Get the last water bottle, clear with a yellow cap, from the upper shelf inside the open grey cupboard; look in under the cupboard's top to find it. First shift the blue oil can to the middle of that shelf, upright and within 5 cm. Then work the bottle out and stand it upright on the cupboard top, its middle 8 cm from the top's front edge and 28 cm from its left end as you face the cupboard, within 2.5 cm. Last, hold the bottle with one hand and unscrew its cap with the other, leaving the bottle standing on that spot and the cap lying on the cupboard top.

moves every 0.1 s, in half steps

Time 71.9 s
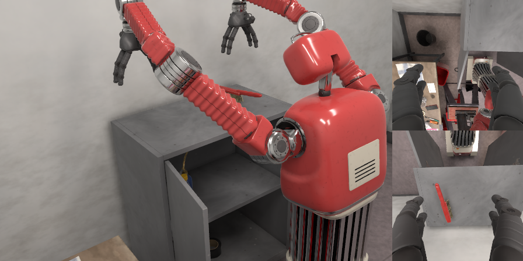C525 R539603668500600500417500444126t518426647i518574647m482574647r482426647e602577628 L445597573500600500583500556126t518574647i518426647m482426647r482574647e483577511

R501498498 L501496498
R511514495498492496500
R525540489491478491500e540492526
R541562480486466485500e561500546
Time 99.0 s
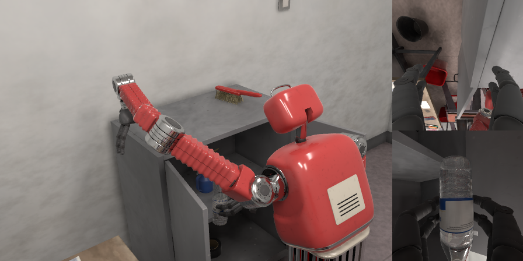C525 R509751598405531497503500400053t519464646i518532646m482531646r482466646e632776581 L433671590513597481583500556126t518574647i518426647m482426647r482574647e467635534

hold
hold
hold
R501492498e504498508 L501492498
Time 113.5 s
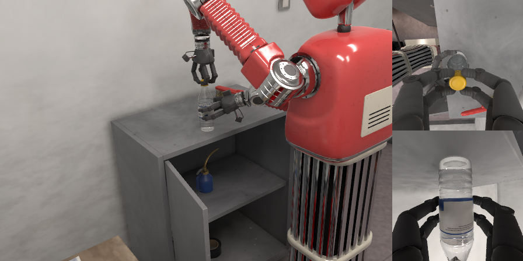C525 R499659636410536526472500404052t518463646i518532645m482528647r482467646e630661623 L500630637500600501442499581010t519513631i518487630m482490631r482512630e502537562

Ri501463487m501467487r501535488 L498500499500392500500e502500501
L498500499501390498500e497502500
L498500499501390498500e499502502
L498500499498388499500e499502502
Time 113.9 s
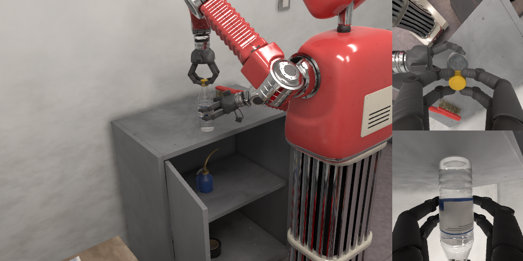C525 R499659636410536526472500404052t518463646i518532645m482528647r482467646e630661623 L500630637500600501402500522010t519513631i518487630m482489631r482512630e502536561

L500500500498388499500e499504502
L500500500500392500500e499502502
L498500499500392500500e498502499
L498500499500392500500e497502500
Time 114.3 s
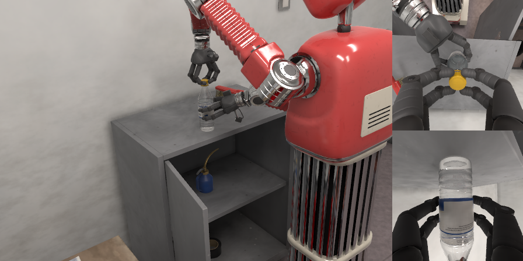C525 R499659636410536526472500404052t518463646i518532645m482528647r482467646e630661623 L499630637500600501425500433010t519513631i518487630m482489631r482512630e502537562

L498498499500400500500e498502499
Ri501463487m501467486r501535487 L500492500500442500500
L500486500500480500500e492502494
hold
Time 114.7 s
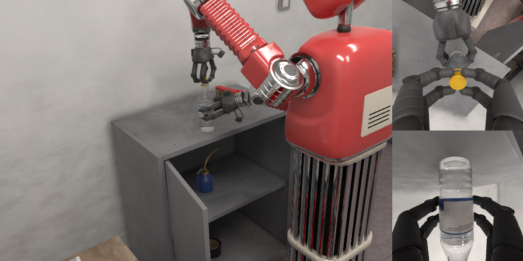C525 R499659636410536526472500404052t518463646i518532645m482528647r482467646e630661623 L499628637500600500454500411010t519513631i518487631m482489631r482512630e502537561

hold
hold
hold
L496482495e490500490
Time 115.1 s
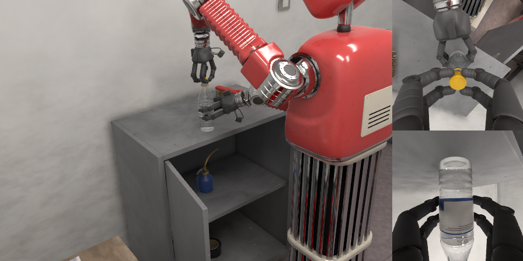C525 R499659636410536526472500404052t518464646i518532645m482528647r482467646e630661623 L499628637500600500454500411010t519513631i518487631m482489631r482512630e501537561

L491468491e478502479
L476466482e462508468
R503508500t500521495i501471492m501474491r501527492 L458472470501502498500e448516460
Rt500507499i500490499m500491498r500510499 L442482458500514500500e433530447
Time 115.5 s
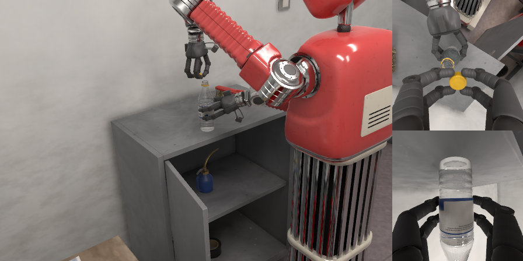C525 R499659636410536526472500404052t518463646i518532645m482528647r482467646e630661623 L494622633500600501453501411010t519513631i518487631m482489631r482512630e493538554

Rt500499500i500500501m500500501r500500501 L429492449500526500500e422546437
Rm500500499r500499500 L418498443500530500500e426552435
Ri500499500m500500499 L414502441500532500500e441544438
Rt500501500i500499499r500500499 L419520444500532500500e446552444
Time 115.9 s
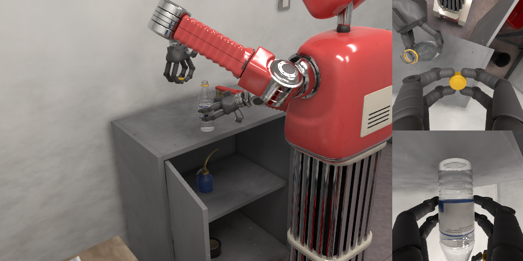C525 R499660636410536526472499404058t518461646i518535646m482532647r482464646e630661623 L474622620500600501433501426010t519513631i518487631m482489631r482512630e478548540

Rt500498500i500501499m500501500r500498500 L430542450499532502500e455554453
Rt500494500i500506500m500507500r500494500 L450570464499532502500e470548473
Rt500490500i500512500m500516499r500489500 L470588481500532500500
Rt500489500i500514501m500518500r500488500 L487600491500532500500e480558500
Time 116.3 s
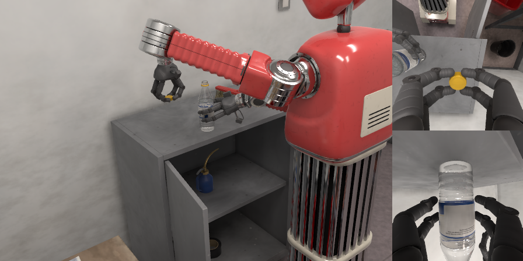C525 R499661636411536526472499404069t518455646i518540646m482538647r482459646e631661623 L465636613500600501419501442010t519513631i518487631m482489631r482512630e470560533

Rt500490500i500513501m500515500r500488500 L498602496500530500500e483564507
L501606498500528500500e488562513
Rt501498500 L500598500502522501500
R508496496t501501500i500501500 L503594500502514501500
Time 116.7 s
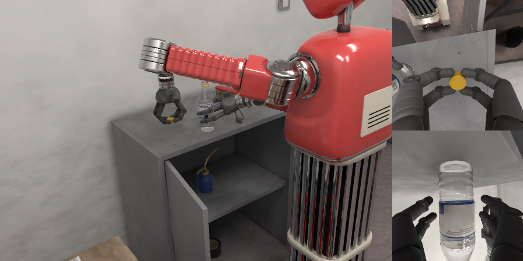C525 R499661636411536526472499404091t518446646i518553647m482553647r482447646e631661623 L464662613500600500408501461010t519513631i518487631m482489631r482512630e467573536

R517496493 L501586498
R530494489 L501570498
R542492486 L503558500
R556490484 L503544500
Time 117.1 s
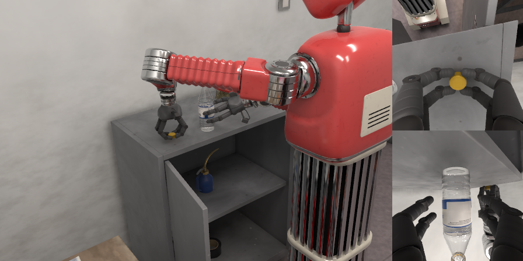C525 R505660635411536526472499404090t519447646i518553647m482553647r482447646e636663622 L464677613500600501408501462010t519513631i518487631m482489631r482512630e467581539

R566490481 L501532498
R571490477 L501516498
R572490478
R566490481
